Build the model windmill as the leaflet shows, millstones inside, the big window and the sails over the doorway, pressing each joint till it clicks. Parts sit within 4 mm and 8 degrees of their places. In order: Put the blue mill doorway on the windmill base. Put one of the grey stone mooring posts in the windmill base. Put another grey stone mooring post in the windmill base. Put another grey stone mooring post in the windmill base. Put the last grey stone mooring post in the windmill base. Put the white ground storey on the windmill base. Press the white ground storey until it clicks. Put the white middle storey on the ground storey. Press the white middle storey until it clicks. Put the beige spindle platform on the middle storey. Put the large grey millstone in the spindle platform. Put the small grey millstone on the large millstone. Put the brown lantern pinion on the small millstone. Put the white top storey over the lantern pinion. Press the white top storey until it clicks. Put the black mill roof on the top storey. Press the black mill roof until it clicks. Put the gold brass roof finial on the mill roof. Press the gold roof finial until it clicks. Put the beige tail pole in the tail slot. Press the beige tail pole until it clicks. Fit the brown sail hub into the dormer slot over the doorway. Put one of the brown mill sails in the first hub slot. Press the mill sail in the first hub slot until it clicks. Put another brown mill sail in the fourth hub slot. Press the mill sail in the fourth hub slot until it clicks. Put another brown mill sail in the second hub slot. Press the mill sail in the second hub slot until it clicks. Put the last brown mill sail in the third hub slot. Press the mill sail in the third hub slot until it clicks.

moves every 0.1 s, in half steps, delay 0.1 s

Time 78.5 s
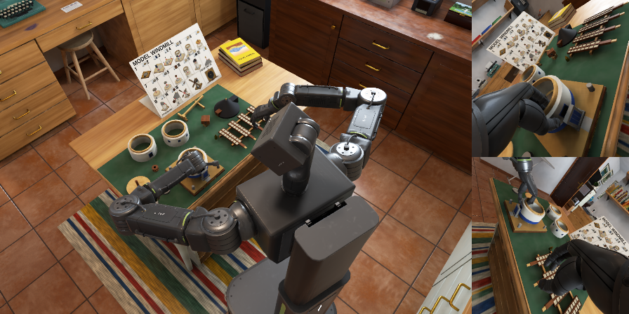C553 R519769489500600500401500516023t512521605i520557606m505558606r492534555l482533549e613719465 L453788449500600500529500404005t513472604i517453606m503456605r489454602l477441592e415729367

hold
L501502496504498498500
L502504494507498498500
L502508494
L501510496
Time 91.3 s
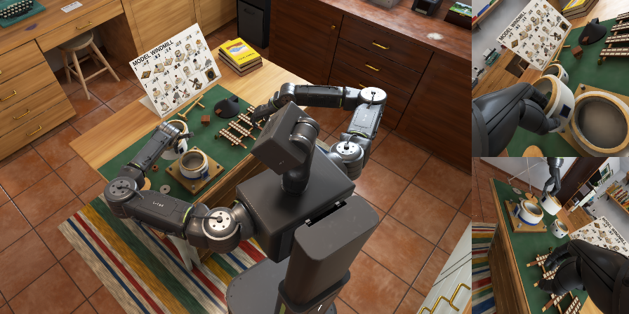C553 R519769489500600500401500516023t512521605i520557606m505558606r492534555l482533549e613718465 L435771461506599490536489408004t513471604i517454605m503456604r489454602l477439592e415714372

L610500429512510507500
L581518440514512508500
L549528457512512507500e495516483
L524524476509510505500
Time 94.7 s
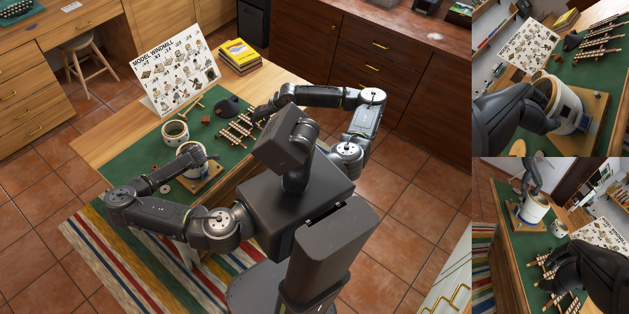C553 R519769489500600500401500516023t512521605i520557606m505558606r492534555l482533549e613719465 L453777449497600501531502405006t513473605i517453606m503456605r489454602l477439592e413719368

L501490498t500501500i500498499m500497500r500497500l500497500
L501484498t500502500i500497500m500496500r500497500l500496500
L500478497t500508499i500490499m500489500r500491500l500492500
L500476497t500513500i500485500m500484501r500485500l500488499
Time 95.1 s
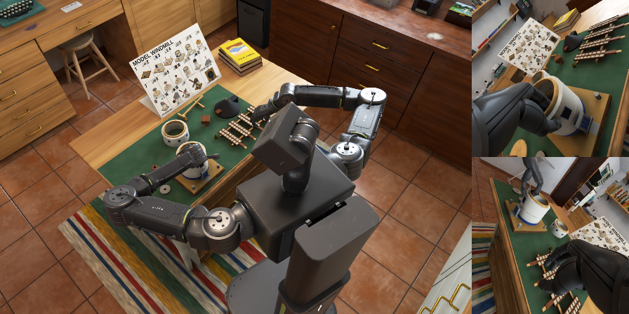C553 R519769489500600500401500516023t512521605i520557606m505558606r492534555l482533549e613719465 L453776449497600501531502405012t513475605i517450605m503452605r489450603l477435592e413719368

L500474497t500517500i500482500m500481501r500481499l500486497
L500476497t500518500i501482500m500481500r501481499l500486495
L501476498t500518500i501482500m500482500r500483500l500487494
L500476500t500518499i500485501m500482500r500483500l500488493
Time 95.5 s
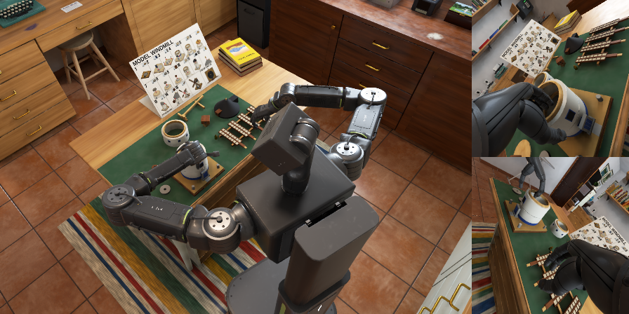C553 R519769489500600500401500516023t512521605i520557606m505558606r492534555l482533549e613719465 L453772449497600501531502405053t513494605i517429605m503429605r490428602l477418588e413717368

L498476503t500518496i500483497m500482498r500484499l500487491
L495480506t499517493i500484494m500483495r500483496l499487490
L493486512t500510495r500488496
L492490517498500499500t500504498r500493497l499495495
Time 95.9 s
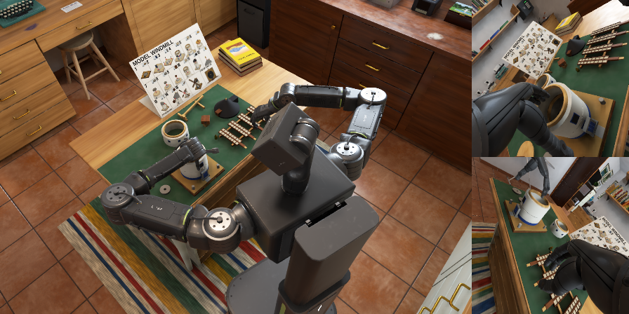C553 R519769489500600500401500516023t512521605i520557606m505558606r492534555l482533549e613719465 L453769449497600501531502405081t513514601i518410603m503409604r490410601l476403579e413715368

L491494518t501500500l500499499
L491496518500500497500l500501501
L491498518l501503503
L491500518t499500500l501503503e503494510
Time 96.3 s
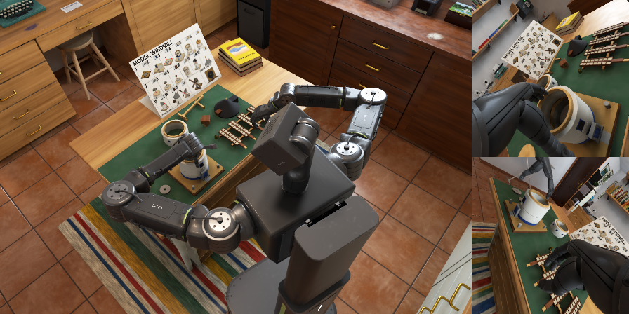C553 R519769489500600500401500516023t512521605i520557606m505558606r492534555l482533549e613719465 L451767453498600500531501405081t513518599i518404600m503403601r489403598l476400576e413715370

L491500518l500503503
L489498520501500498500l500503503
L489498520500500497500
L491498518
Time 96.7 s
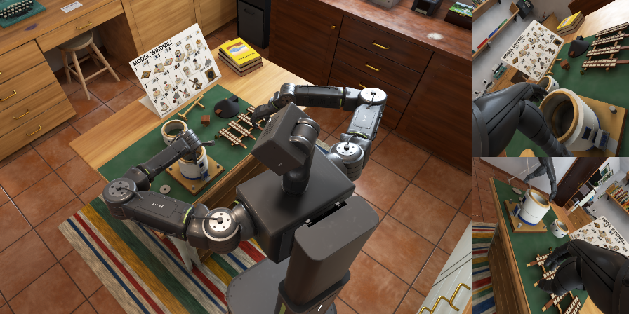C553 R519769489500600500401500516023t512521605i520557606m505558606r492534555l482533549e613719465 L449767457499600500531501405081t512518599i518404600m503403601r489403598l476404580e414714371

L492502517
L492506517
L493512512
L496516505
